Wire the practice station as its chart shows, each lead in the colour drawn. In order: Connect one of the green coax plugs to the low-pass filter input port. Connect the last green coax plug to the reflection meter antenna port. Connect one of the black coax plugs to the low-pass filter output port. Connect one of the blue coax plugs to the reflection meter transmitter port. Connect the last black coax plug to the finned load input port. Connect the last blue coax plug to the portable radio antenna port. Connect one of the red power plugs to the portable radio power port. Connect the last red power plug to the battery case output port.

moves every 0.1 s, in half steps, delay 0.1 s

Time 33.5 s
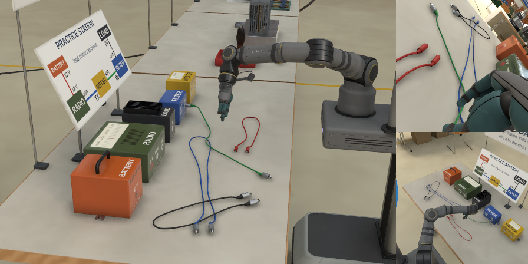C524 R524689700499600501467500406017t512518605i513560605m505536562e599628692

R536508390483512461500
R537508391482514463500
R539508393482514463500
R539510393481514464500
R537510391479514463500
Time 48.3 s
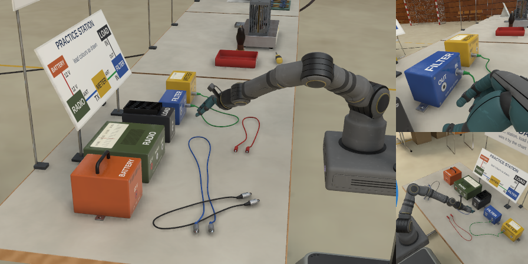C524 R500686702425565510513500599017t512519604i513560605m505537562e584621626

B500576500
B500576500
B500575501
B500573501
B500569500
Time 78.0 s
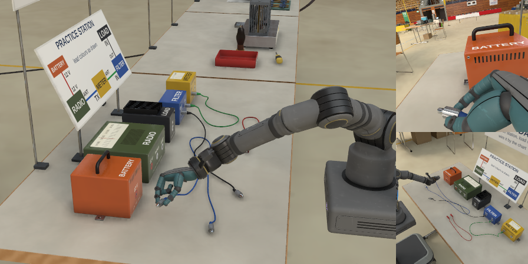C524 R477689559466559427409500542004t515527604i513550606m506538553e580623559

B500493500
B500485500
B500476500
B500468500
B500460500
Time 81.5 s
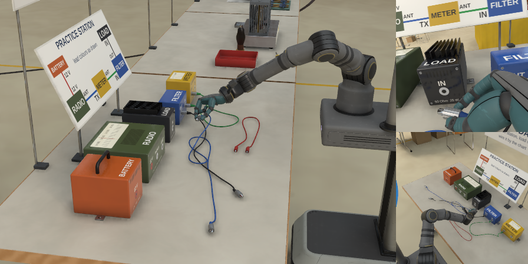C524 R502689704460559430413500549004t513527604i513550606m506538553e603622695

R520504619501544499500
R520502619501544499500t502511496
R520504619500544500500
R517504619500544500500e490510502
R517504619501544499500e487514502
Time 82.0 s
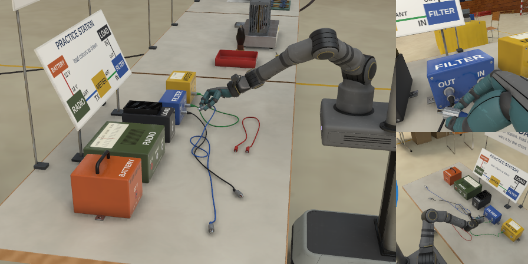C524 R506690731439560447434500575004t514527604i513550606m506538553e603621696

R517504619501544499500
R519504618501546499500
R517504617500546500500
R517504617501544499500
R516504618501544499500
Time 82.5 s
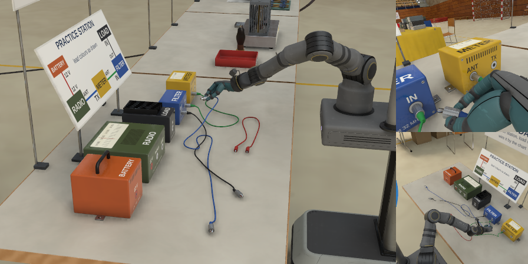C524 R509691758425560471464500593004t514527604i513550606m506538553e600624699

R516504618501544499500
R514506617500546500500t500512497i502486495
R514510617500544500500
R510514613500544500500
R487518590500538500500i502488495
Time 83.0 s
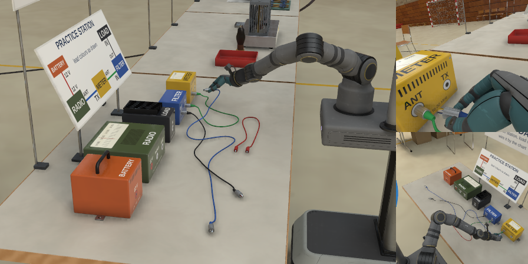C524 R513693786421561498498500600004t514527604i513550606m506538553e593627706

R464518562500532500500t501513496i502487495
R458514532501520499500t502516495i503484494
R471508515t502519493i503482493
R488502505500502500500t501512496i502488496
R496500502
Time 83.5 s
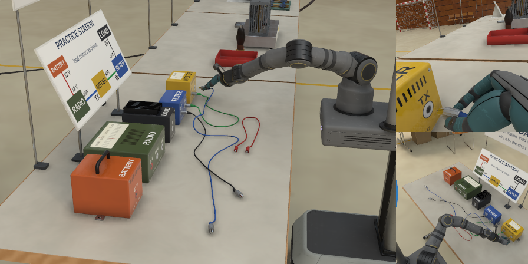C524 R507696800423561516520500598004t514527605i513549605m506538553e587635714

hold
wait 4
R500498500
R499498499
hold
hold
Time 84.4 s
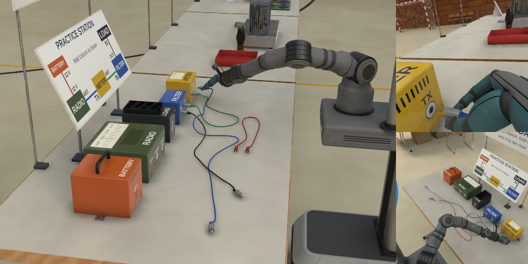C524 R507696800422561515519500598004t514527605i513550606m506538553e586635714

hold
R493502505500498503500
R485502508500494503500
R482502508
R485500505
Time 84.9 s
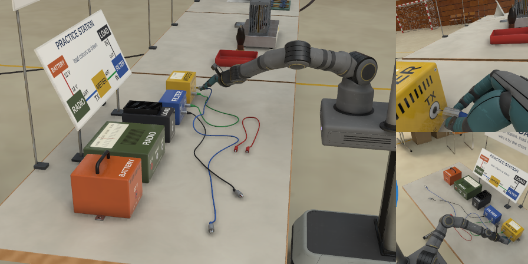C524 R505696800421560514518500598004t514527605i513550606m506538553e586636715

R486500501
R486498501
R484498500
R484498500t502514495i503485494
R483500498t502517494i503483493
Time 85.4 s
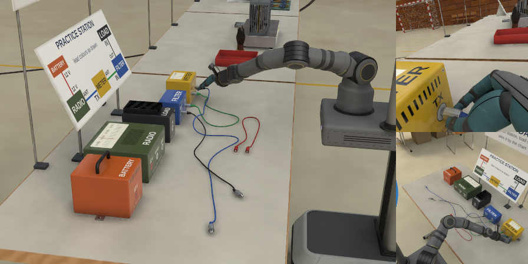C524 R502696801421560514517500598004t513527604i513550606m506538553e585636717

R481498497t503519493i504480491
R479500497t504521492i504478490
R477500496t505523490i505476488
Rt505524490i505475488
R484500494500498503500
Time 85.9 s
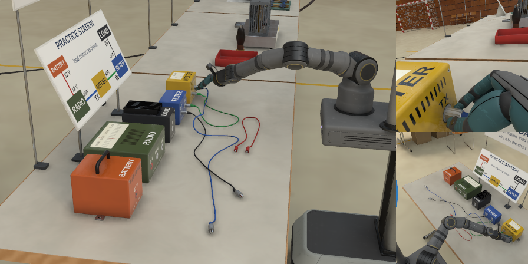C524 R500696801422560514518500598003t512529604i513550605m506538553e585637719

R486500495
hold
hold
R491500498
R499500499
R504500501
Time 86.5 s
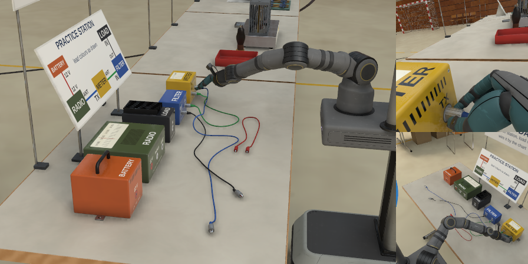C524 R500696801421560514518500598003t512529604i513550606m506538553e585638718

R506500502
hold
Rt504521492i504477490
Rt504513496i503485494
Rt503510497i502488496
hold
Rt502509498i501491497
R500496500t500503499i500497499
R501492501t500499500i500501500
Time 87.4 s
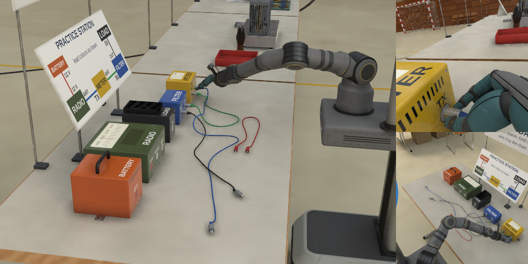C524 R501696801421559514517500599004t514527605i514550606m506538553e585637718

R506486500i500501500
R514478499t500498500i500501500
R531468495t500498500i500502500
R548460491t500495500i500506500m500499503
R563460489t499493500i499508500m500500505
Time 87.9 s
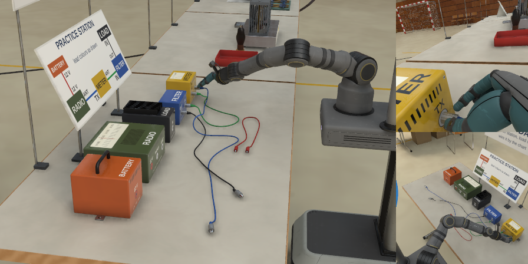C524 R503693801421559514517500599007t514525605i514552606m506538553e586634717

R569466489t499495500m500500505
R558476492m500500505
R539484495m499500505
R518494497
R508498499m500500503
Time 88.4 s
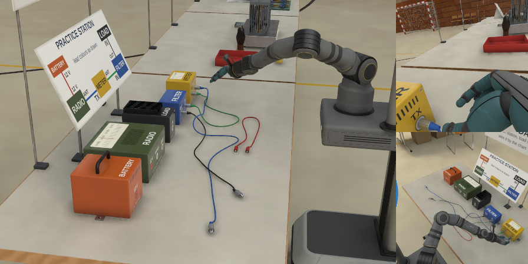C524 R516686798421559513517500599017t513519605i513560606m506537560e592625710

hold
hold
hold
B500503500
B500512500
B500524500
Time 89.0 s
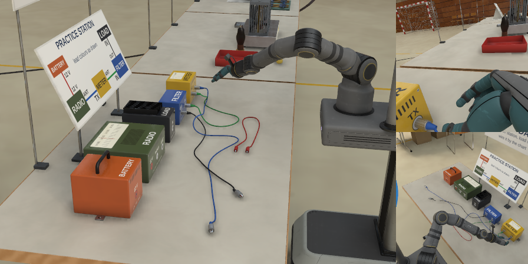C524 R517686798421559514517500599017t513519605i513560606m506537562e593624710

B500537500
B500547499
B500556499
B500563499
B500567500
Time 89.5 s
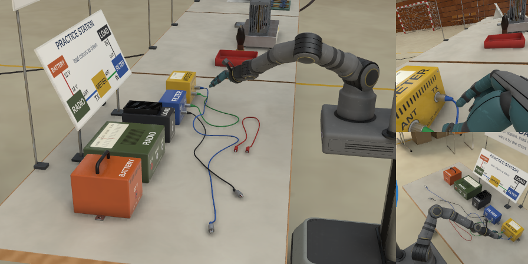C524 R514686779421559514517500599017t513519605i513560606m506537562e589624690

B501568500
B501567500
B500563499
B500557499
B500549499
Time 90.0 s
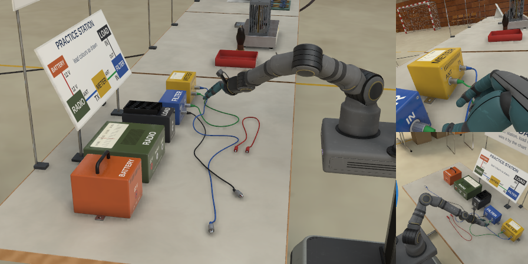C524 R508686745421560514517500599017t513519605i513560606m506537562e583624657

B500538500
B500526500
B500513500
hold
hold
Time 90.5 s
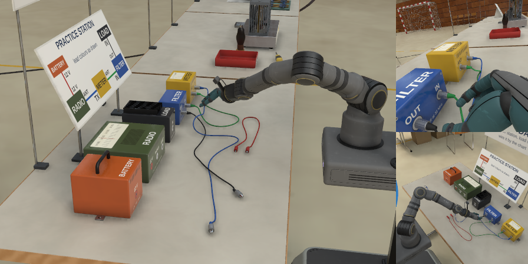C524 R505686728421559514517500598017t513519605i513560606m506537562e580624640

hold
hold
hold
hold
R503500487
R508502470500496500500
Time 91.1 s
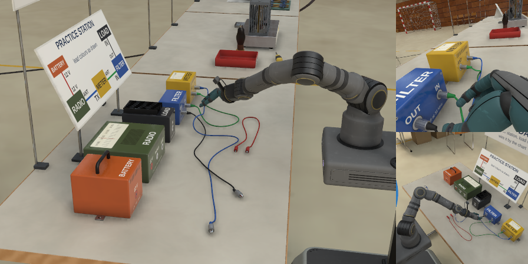C524 R505686728421559514517500598017t513519605i513560606m506537562e580624640

R512502447500484500500
R514504433500470500500
R517504424500460500500
R518504422499456499500
R518504420499454499500
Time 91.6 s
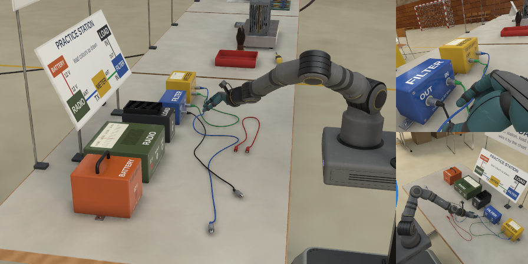C524 R507686716420559502503500600017t513519605i513560606m506537562e585621634

R516504418499454499500e528474490
R518506417500454500500e523482489
R516506418500454500500e521482492
R518506420500454500500e518480497
R516504418499454499500e517482499
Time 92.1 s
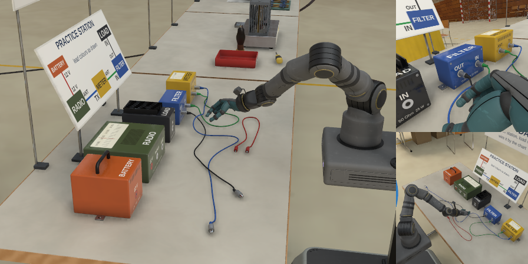C524 R511687696424560474468500595017t513519605i513560606m506537562e591615631

R516504418499454499500e516484500
R516504418499454499500
R515504420500454500500
R513504418501454499500
R513504418500454500500
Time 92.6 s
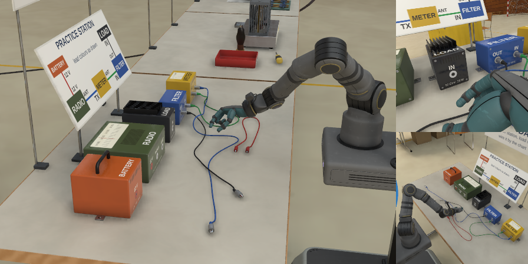C524 R515689677438560449437500577017t513519605i513560606m506537562e594612631

R515506417499454499500
R515506417499454499500
R515504417500454500500
R515504417500454500500
R513504416500454500500
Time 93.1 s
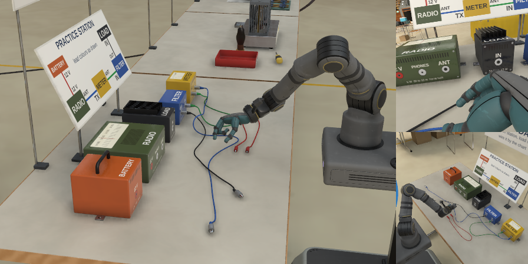C524 R519690657460561431414500550017t513519605i513560606m506537562e595611631

R513504416500454500500
R513504416500456500500
R513504416500456500500e499514483
R513506416501454499500
R513506416501454499500
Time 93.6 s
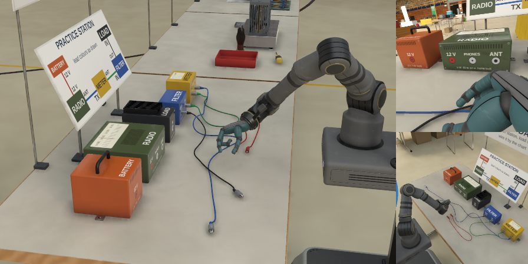C524 R523691637486561422402500517017t513519605i513560606m506537562e596612629

R513504416500454500500
R515504414499454499500
R513506413499454499500
R512510414500456500500
R512516417500456500500
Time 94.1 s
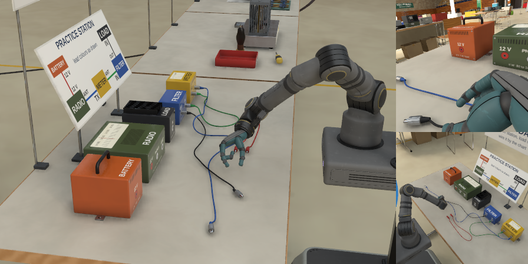C524 R527692617515561423402500481017t513519605i513560606m506537562e595616625

R510532426500458500500
R505546437500462500500
R497552452500474500500
R489546464
R490532478
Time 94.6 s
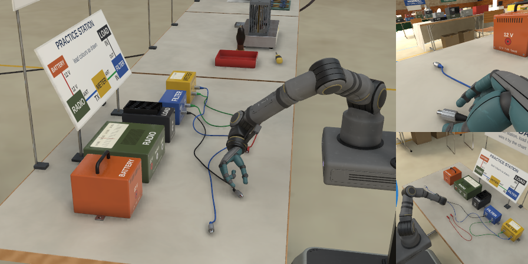C524 R530700601538562431412501452017t513519605i513560606m506537562e590626622

R494518489
R497506497
hold
R499502501
Ri499502500
Ri499502499
Rt499504500i499497500
Rt499506500i499496500
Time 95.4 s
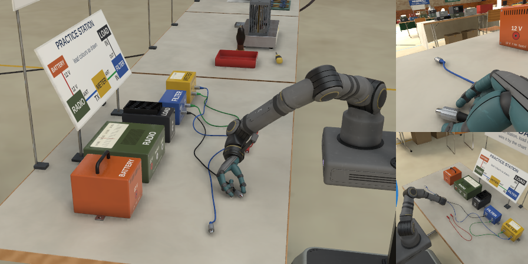C524 R528704598539562432413500451017t514518605i513559605m506537562e589630622

R500500503
R501500501t499506500i500494500
Rt499505500i500494500
Rt499505500i500494500
Rt499506500i500493500
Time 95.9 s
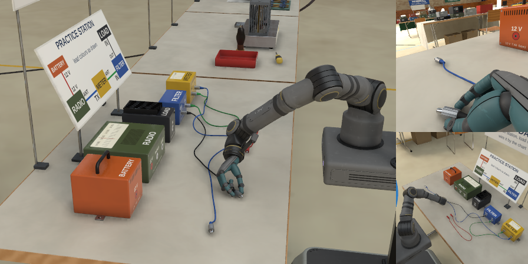C524 R528704598539562432413500451007t513526605i513553606m506537562e589629622

hold
R500498503t500510496i501489496m500500499
R500486503t502519492i504480491m500500497e508498494
R500470506500504500500t502526487i505474486e516494488
R497454516500516500500t502519493i502482492m500500497e526476488
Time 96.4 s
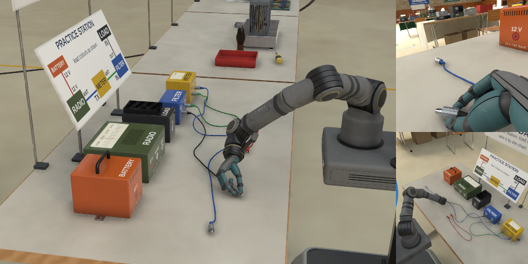C524 R528703598539562432413500451002t513528605i518550606m506537561e589629621

R493448532500530500500t504511496i496489495m500500497
R488456550500540500500t508511497i497489496
R484468563499544501500t509511497m500500497
R482480569500544500500i499489496
R480488573500546500500
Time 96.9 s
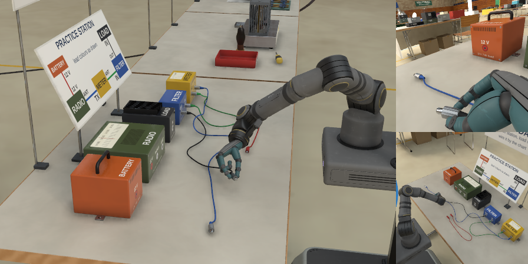C524 R525694607520562424403500475003t514528605i513551606m506537557e595622620

R480492573500546500500t501512496m500500498
R480496573500546500500
R480498573500546500500
R480500571500546500500t498511496m500501498
R480500571500546500500
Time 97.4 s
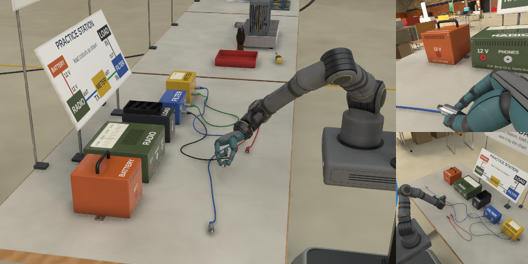C524 R520693623492562422401500510003t517528605i513551606m506537554e598617622

R480502571500546500500
R479500572500544500500
R480500571500544500500
R480500571500546500500
R479502569500546500500t500513496i502487495
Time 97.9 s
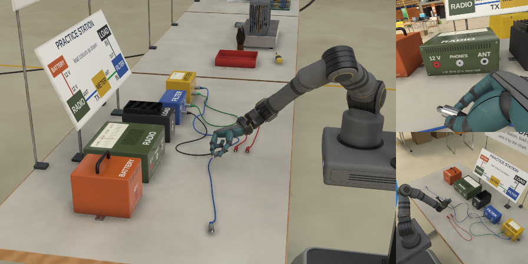C524 R514693639465561429410500544004t515528604i513551606m506538553e599616622

R479502569501546501500t500512496i502488496
R479502569501546501500t500514495i502486495
R479500569500546500500t500513496i502487496
R477500568500546500500t500516495i503485494e498516487
R477500568500546500500t500513496i503486495e496520486
